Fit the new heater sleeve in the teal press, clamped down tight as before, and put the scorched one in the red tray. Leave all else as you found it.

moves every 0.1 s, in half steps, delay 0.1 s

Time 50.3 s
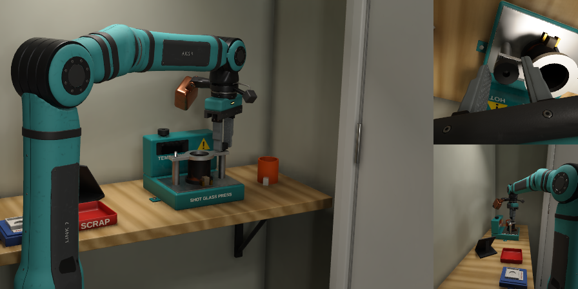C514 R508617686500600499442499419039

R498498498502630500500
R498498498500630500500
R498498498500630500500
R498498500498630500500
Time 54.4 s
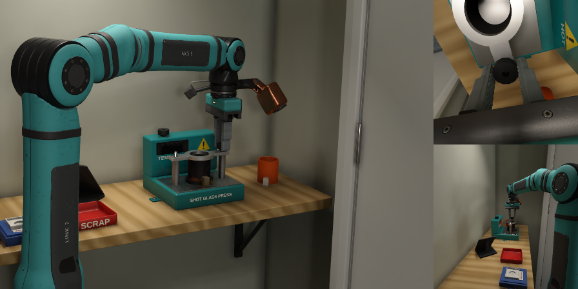C514 R507617686500600499448501586028

R500498498502360500500
R500498498502360500500
R500498498502360502500
R500498498502360502500
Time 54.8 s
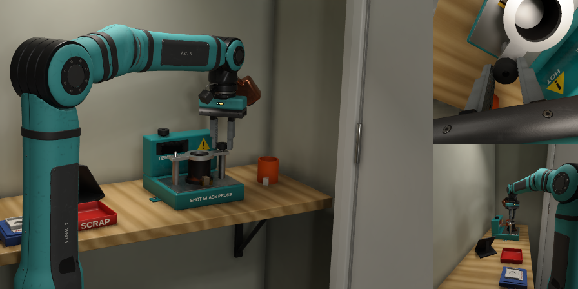C514 R507617686501600499402501519028

R500498498502360502500
R500498498500360502500
R500498498500360500500
R498498498500360500500
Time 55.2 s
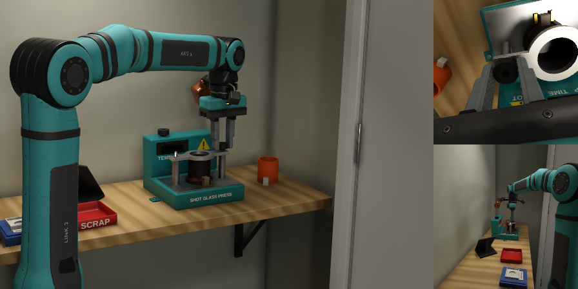C514 R507617686500600500420500440028

R498498498500360500500
R498498498500360500500
R500498498500360500500
R500498498500360500500
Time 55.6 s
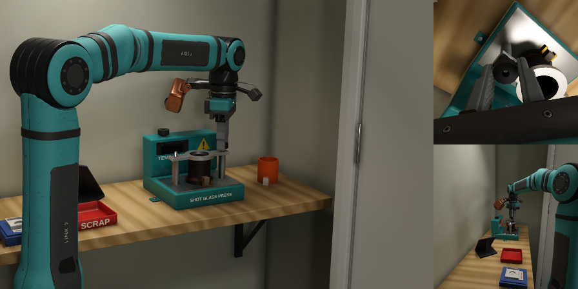C514 R507617686500600500491500400028

R500498498500368500500
R500498498500406500500
R498498498500456500510
R498498498500526500500
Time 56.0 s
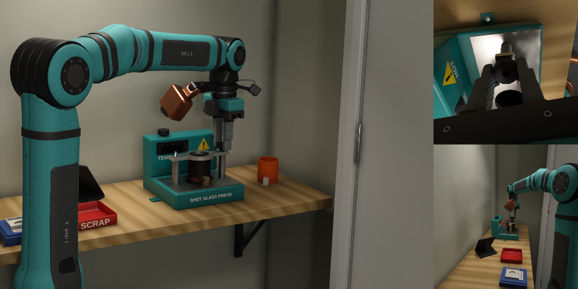C514 R507617686500600500562500422028

R498498498500582500500
R498496498500616500500
R500496498500628500500
R500498498500630500500
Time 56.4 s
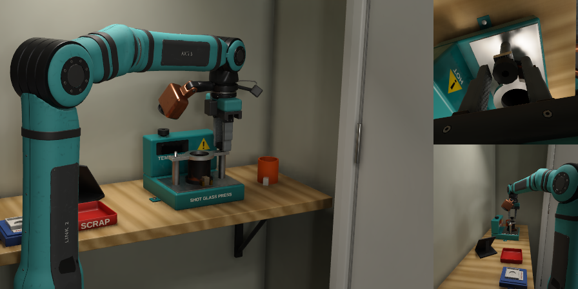C514 R507617686500600500535500406038

R498498500500632500500
R498498500500632500500
R498496498500630500500
R498498498502630500500
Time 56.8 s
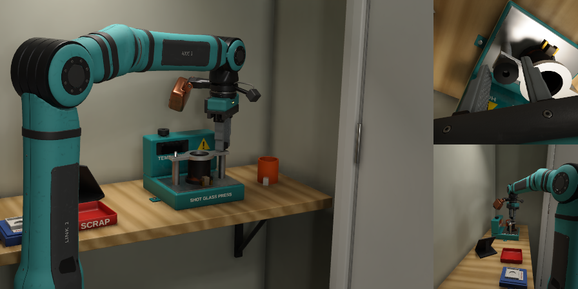C514 R507617686500600499459499409038

R498498498502630500500
R498498498500630500500
R498498498500630500500
R498498498500630500500
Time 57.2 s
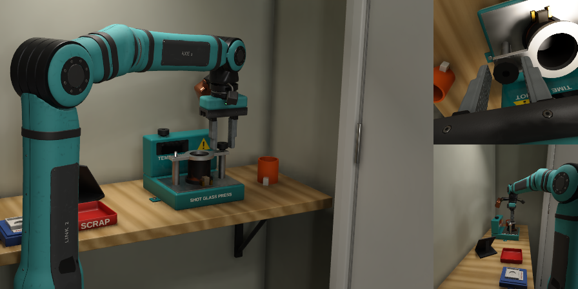C514 R507617686500600500407500464038

R498496498500630500500
R498496498500632500500
R498498500500632500500
R498498500498630498500
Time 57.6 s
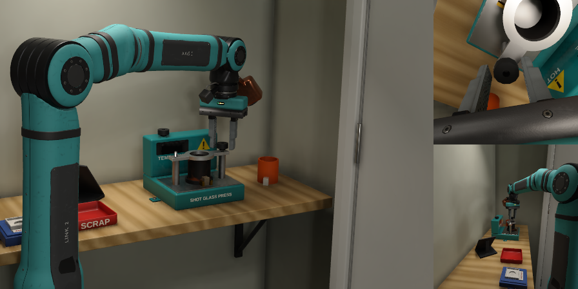C514 R507617686499600500408499540038

R498498498498630500500
R498498498498630500500
R500498498500630500500
R498498500500630500500
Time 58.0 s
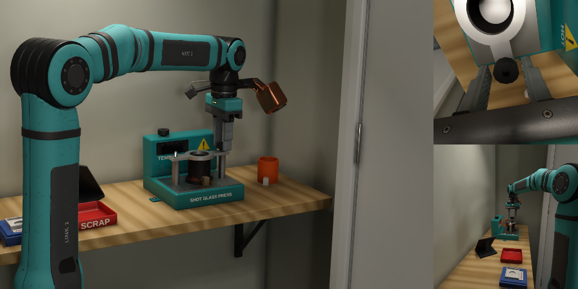C514 R507617686499600500463500593038

R498498500500630500500
R498498498498632500500
R498498498498632500500
R498498498498630500500
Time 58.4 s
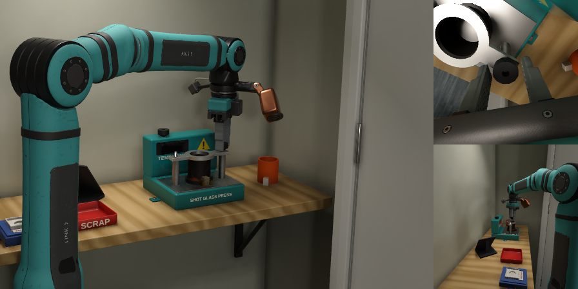C514 R507617686500600500539500592038

R498498500500630500500
R498496498500630502500
R500496498500630502500
R500498498500630502500
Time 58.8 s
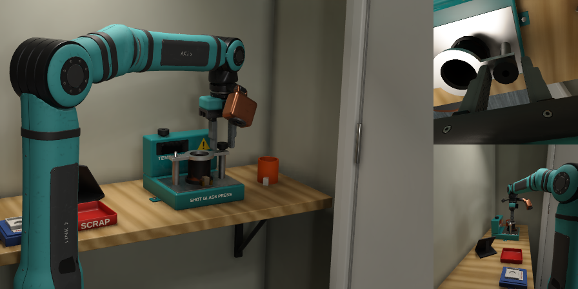C514 R507617686500600500593500537038

R498498500500624502500
R498498500500588500500
R498498498500546500500
hold
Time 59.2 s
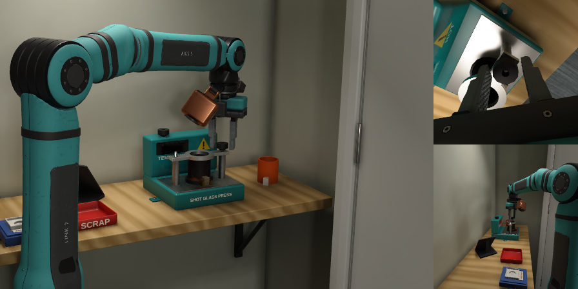C514 R507617686500600500595500467038

hold
hold
R498496498500452500478
R498496500500406500500
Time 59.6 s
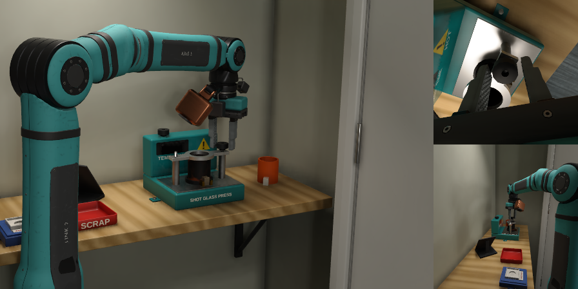C514 R507617686500600500592500461038

R500496498500372500500
R498496498500362500500
R498498498500360500500
R498498498500360500500
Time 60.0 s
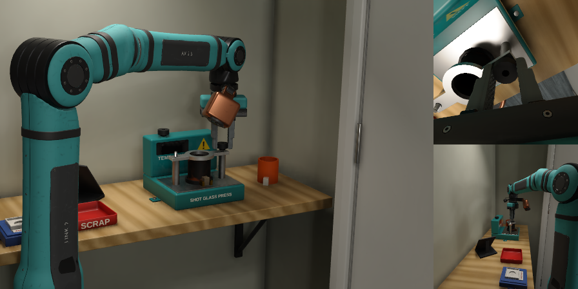C514 R507617686500600500597500523027

R498498498500360500500
R498498498502360498500
R498498498502360498500
R498498498502360500500
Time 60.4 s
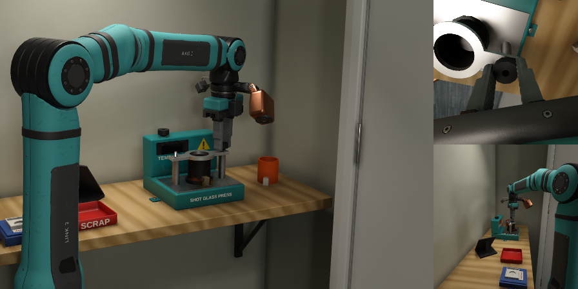C514 R507617686500600500548501588027

R498496498502360500500
R498496498502360500500
R498496498502360500500
R498496498502360500500
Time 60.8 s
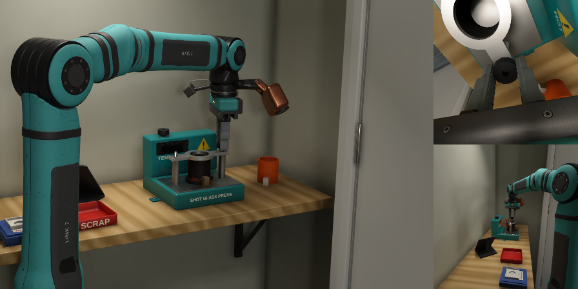C514 R507617686500600499467501594027

R498496498502360500500
R498496498502360500500
R498498498502360500500
R498498498502360500500
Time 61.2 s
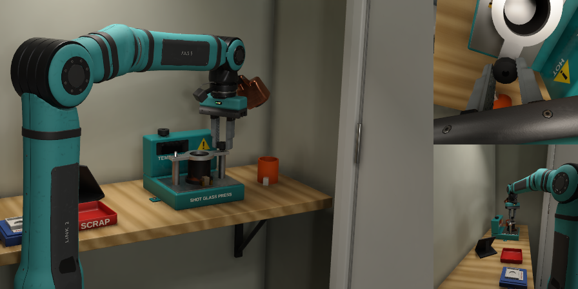C514 R507617686500600499408501539027

R498498498502360502500
R498498498502360502500
R500498498502362500500
R500498498502362500500
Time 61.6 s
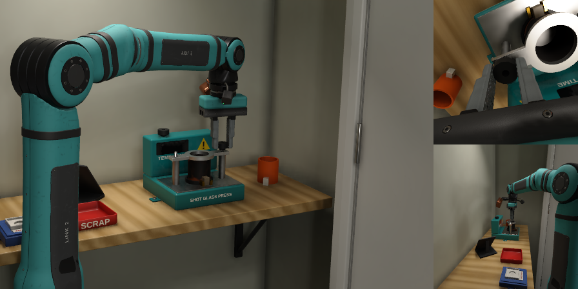C514 R507617686500600499409500458027

R500496498502360500500
R500496498502360500500
R500496498500360500500
R500496498500360500500
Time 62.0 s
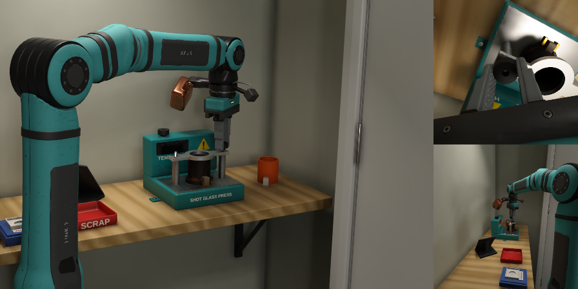C514 R507617686500600500470500404027

R500496498500360500500
R500496498500368500500
R500496498500406500500
R500498498500456500512
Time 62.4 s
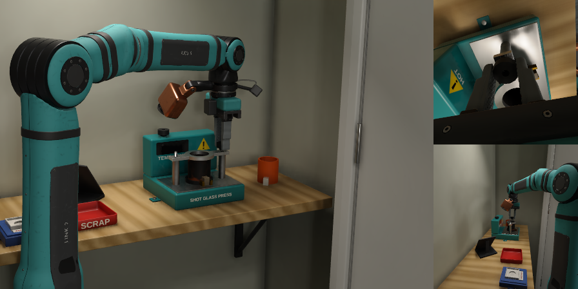C514 R507617686500600500550500414027

R500498498500526502500
R498498498500580502500
R498498500500616500500
R498496500500628500500
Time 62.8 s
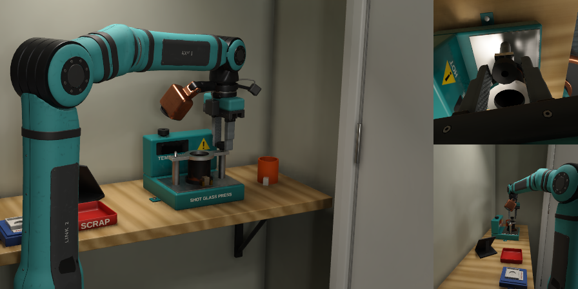C514 R507617686500600500552500414039

R498496498500632500500
R498498498500632500500
R498498498500630500500
R498498498500630500500
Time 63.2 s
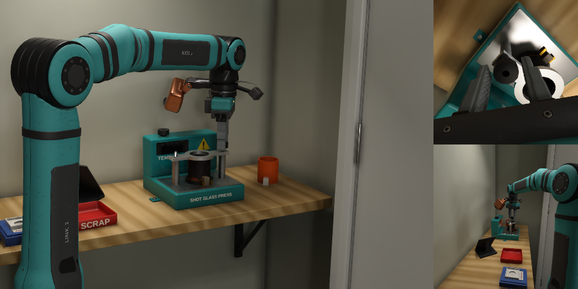C514 R507617686500600499477499403039

R498498498502630500500
R498498498500630500500
R498496498500630500500
R500498500500630500500
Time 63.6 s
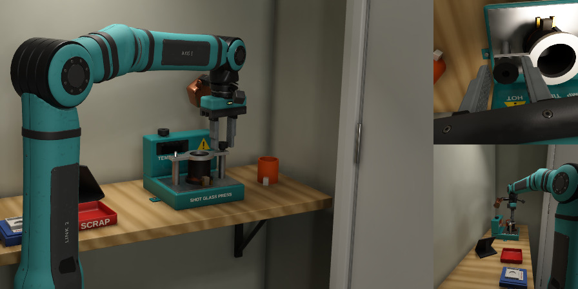C514 R507617686500600500415499447039

R498498498500632498500
R498498498500632498500
R498496498500630498500
R498496500500630500500
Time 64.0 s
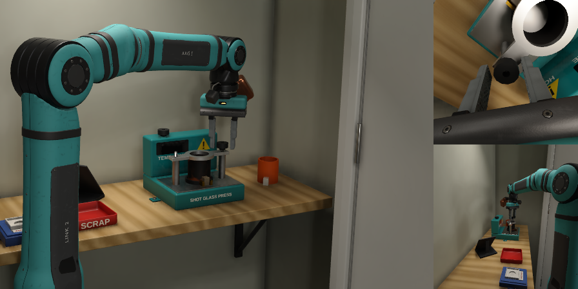C514 R507617686500600500402500522039

R498498500500630500500
R498498498500630500500
R498498498498630500500
R498498498498630500500
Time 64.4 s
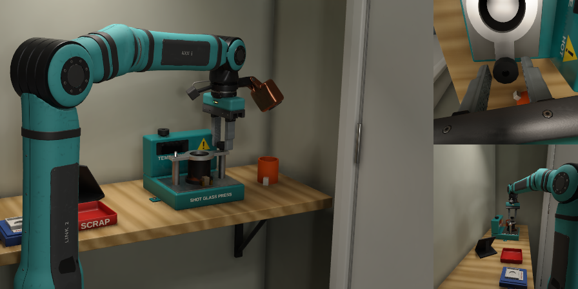C514 R507617686500600500446500584039

R498498500498630500500
R498498500500632500500
R498498498500632500500
R500498498500630500500
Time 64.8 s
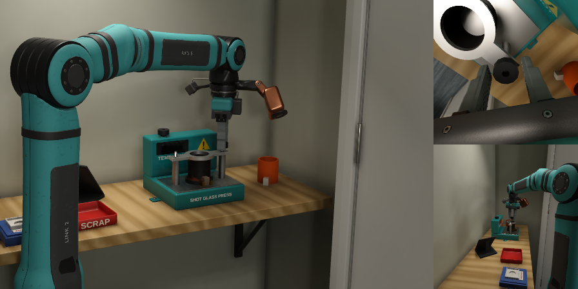C514 R507617686500600500521500598039

R500498498498630500500
R498498500498630502500
R498498500500630502500
R498498498500630502500
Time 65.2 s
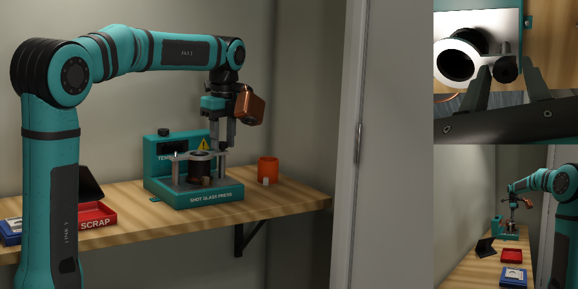C514 R507617686500600500584500555039

R498496498500630500500
R498496498498624500500
R498498500500588500500
R500498498500546502500
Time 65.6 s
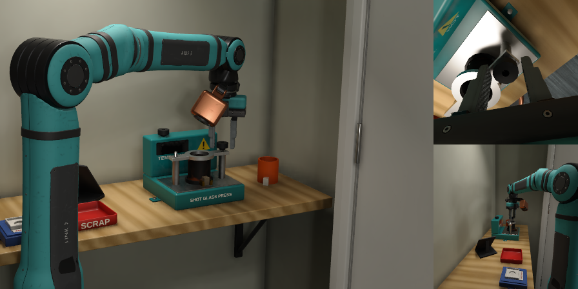C514 R507617686500600500598500481039

hold
hold
hold
R498498500500454498478
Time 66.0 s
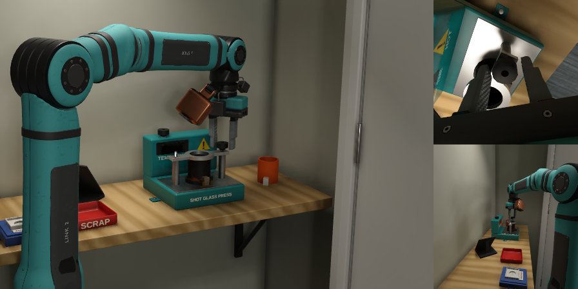C514 R507617686500600500592500461039

R498498500500408498500
R498498498500374498500
R498496498500364500500
R498496498500362498500
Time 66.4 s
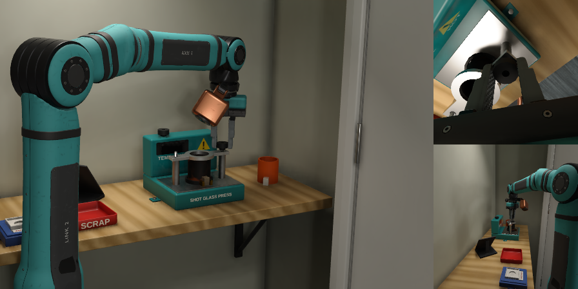C514 R507617686500600500600500502028

R500496498502362498500
R500496498502362500500
R500496498502362500500
R500496498502362498500
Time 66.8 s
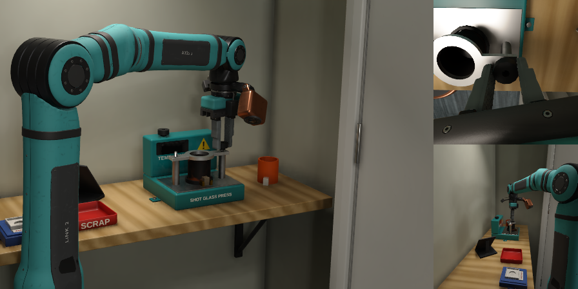C514 R507617686499600499567501575028

R500496498502362498500
R500496498502364498500
R500496498502364500500
R500496498502362500500
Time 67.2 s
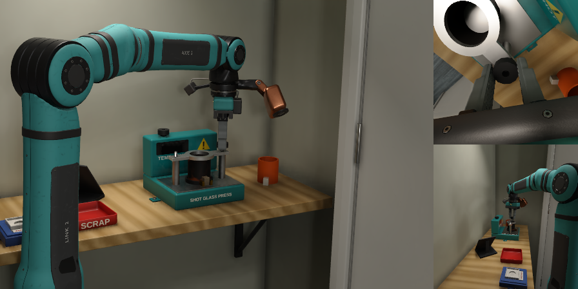C514 R507617686500600499491501600028

R500494498502362500500
R500494498502362500500
R500494500504362500500
R500494500502362500500
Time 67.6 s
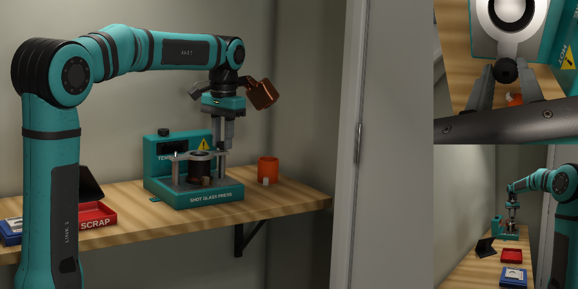C514 R507617686500600499421501561028

R500494500502362502500
R500494500502364502500
R498496498502370502500
R498496498502408500500
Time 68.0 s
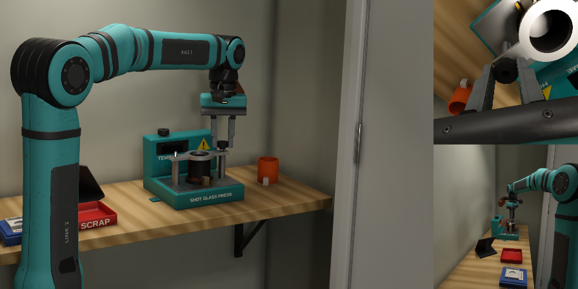C514 R507616686500600499401500483028

hold
hold
hold
hold
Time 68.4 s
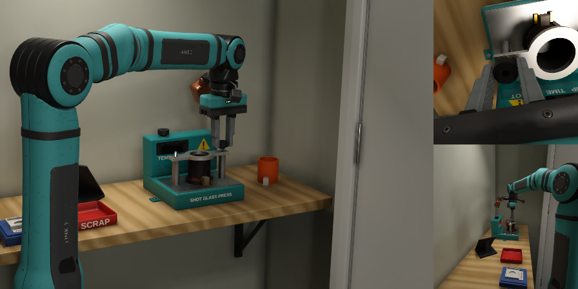C514 R507616686500600500416500446028

R498492498
R498484498
R498474498500510500500
R500472498500522500500
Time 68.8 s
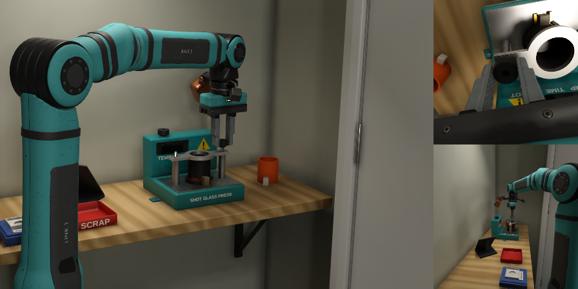C514 R507615686500600500416500446028

R504480494500528500500
R506494490500530500500
R506502488500532500500
R502502490500538500500
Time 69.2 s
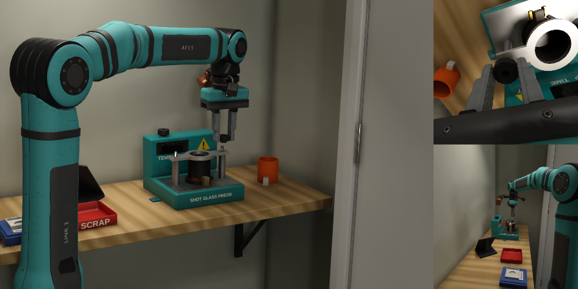C514 R508612685500600500408500461028

R494498502500544500500
R481492515500548500500
R465484535500548500500
R452478548500548500500
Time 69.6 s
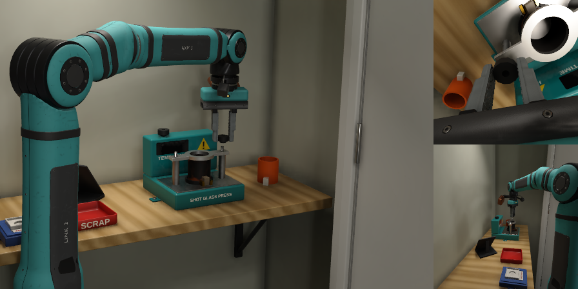C514 R507612686500600500401500486028

R446474556500548500500
R444474560500548500500
R450476556500548500500
R458480553500548500500
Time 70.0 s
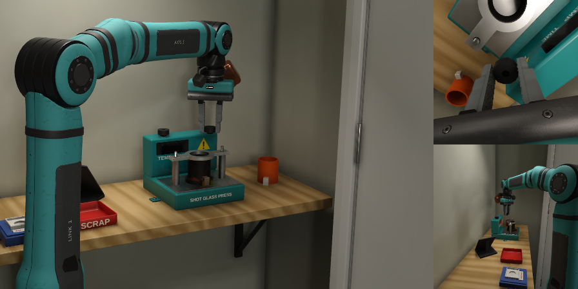C514 R498608696500600500401500515028

R466488551500548500500
R472494551500548500500
R481506537500542500500
R489518522500536500500
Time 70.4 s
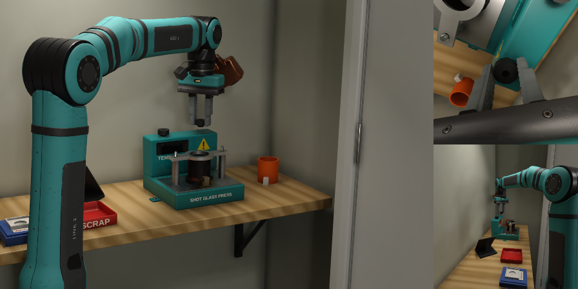C514 R493607705500600500409500542028

R494524508502524500500
R498520500
R498512500
R500504498500502500500
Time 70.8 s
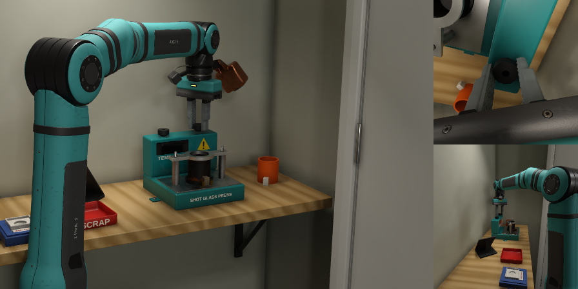C514 R492611707500600500416500554028

hold
hold
hold
R498498498500500500519
hold
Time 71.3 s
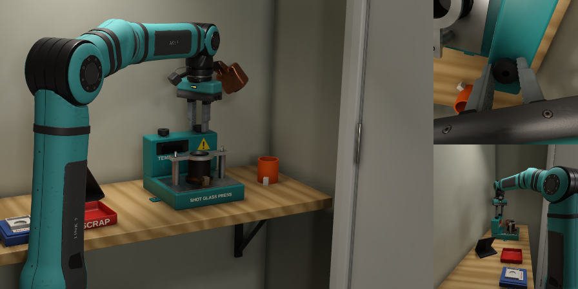C514 R492611707500600500416500555028

hold
hold
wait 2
R500486500506500496500
R500472500512498492500
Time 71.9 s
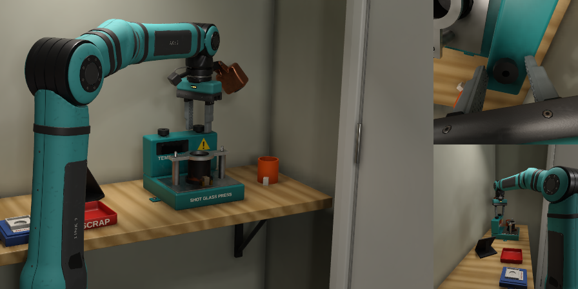C514 R492611707500600500416500555047

R496460494522496489500
R491460486529496483500
R485474473535496481500
R487490464539496477500
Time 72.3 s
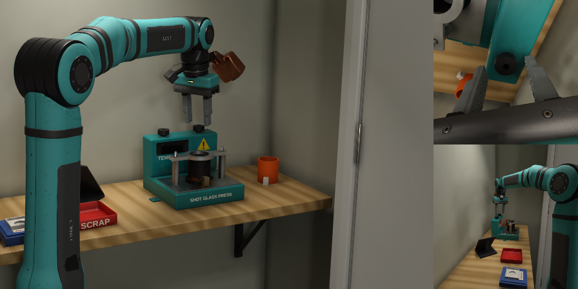C514 R491606706507599513415499553047

R502506448541494477500
R518514439541494477500
R528518431539494477500
R528518431539494477522
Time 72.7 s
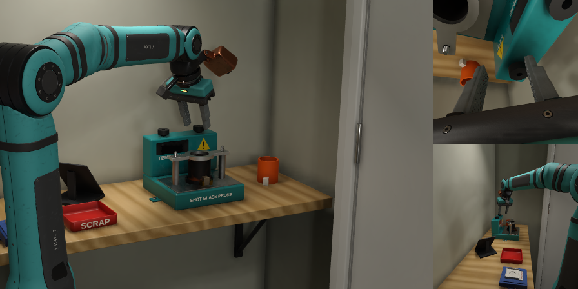C514 R492607697519591536413498550047

R518518433539494477500
R506516432539496477526
R496516438537496477500
R492518444535496479500
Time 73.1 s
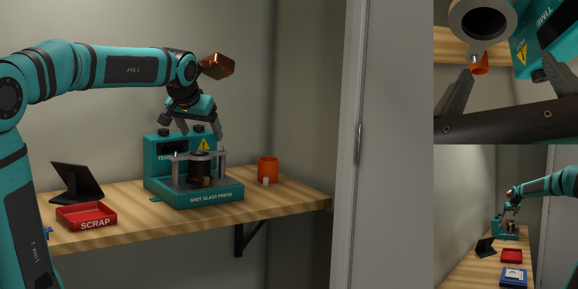C514 R495610686529578556412499547086

R491524460525496485500
R495530476516498491496
R500534492
R502534500
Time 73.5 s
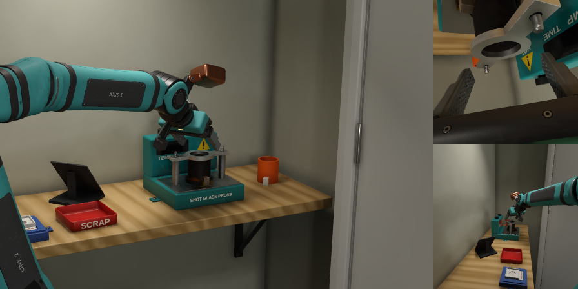C514 R494615680534566567411500545082

R502524502
hold
R500500500
hold
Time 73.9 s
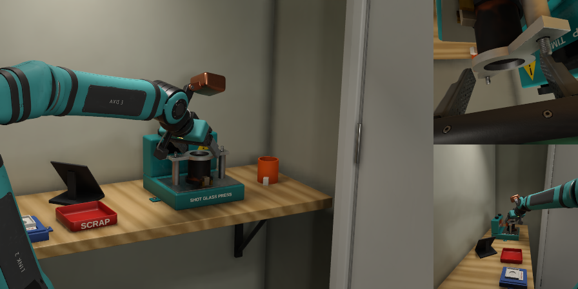C514 R494619680534566567411500545082

hold
hold
hold
R498498498500500500494
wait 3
